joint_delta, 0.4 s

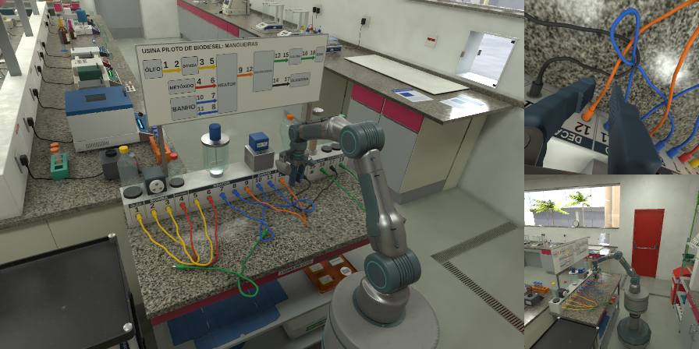R joints -5 32 86 3 63 -19, 628 62 107, -1 4 -100, -40 92 4, 27. Torso joints 97. Base. Camera -477 641 962, 78 -30 -55, -34 -94 4

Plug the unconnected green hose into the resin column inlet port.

R392467549523485508500 B500500500
